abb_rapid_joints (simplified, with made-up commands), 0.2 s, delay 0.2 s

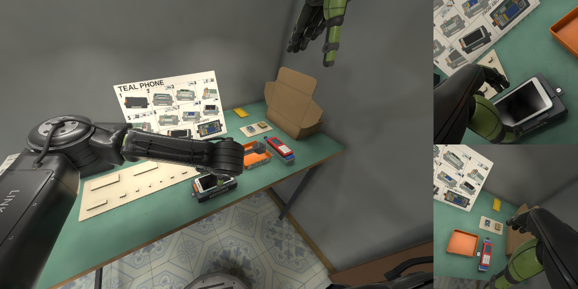R joints -13 134 53 95 -64 83 -142, 421 -256 419, 0 0 -100, 100 0 0, 96, tips 15 -12 123, 21 106 124, 4 106 125, -13 107 122, -28 104 102. L joints 95 3 -97 107 61 -101 119, 413 -57 61, 0 0 -100, -96 -27 0, 66, tips 15 -6 124, 23 -87 125, 6 -87 125, -10 -41 65, -21 -39 59. Torso joints 363. Base. Head -10 42. Camera 104 -16 488, 73 -12 -67, -17 -99 0
T_ROB_R: MoveAbsJ [-13.3,134.2,53.1,94.5,-63.8,82.5,-141.8], v10, fine, tool0;
T_ROB_R: g_MoveTo 96.0;
T_ROB_R: Set_thumb [15.0,-12.0,123.1];
T_ROB_R: Set_index [21.1,105.6,124.2];
T_ROB_R: Set_middle [3.9,106.3,125.3];
T_ROB_R: Set_ring [-12.5,106.7,121.6];
T_ROB_R: Set_little [-28.2,104.4,102.2];
T_ROB_L: MoveAbsJ [95.1,3.1,-96.9,107.3,60.8,-100.7,118.7], v10, fine, tool0;
T_ROB_L: g_MoveTo 66.3;
T_ROB_L: Set_thumb [14.6,-6.0,124.1];
T_ROB_L: Set_index [23.3,-87.2,125.4];
T_ROB_L: Set_middle [6.0,-87.2,125.1];
T_ROB_L: Set_ring [-9.9,-41.2,64.9];
T_ROB_L: Set_little [-21.3,-39.2,59.3];
Set_torso [362.7];
Set_base [0.0,0.0,0.0];
Set_head [-9.5,42.2];

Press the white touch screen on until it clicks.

T_ROB_L: MoveAbsJ [95.3,3.0,-96.6,107.3,61.1,-100.9,118.6], v10, fine, tool0;
T_ROB_L: g_MoveTo 50.9;
T_ROB_L: Set_thumb [14.7,-19.0,124.1];
T_ROB_L: Set_index [23.3,-75.2,125.4];
T_ROB_L: Set_middle [6.0,-75.2,125.1];
T_ROB_L: Set_ring [-9.9,-40.1,66.2];
T_ROB_L: Set_little [-21.1,-39.4,59.3];
Set_base [0.0,0.1,0.0];
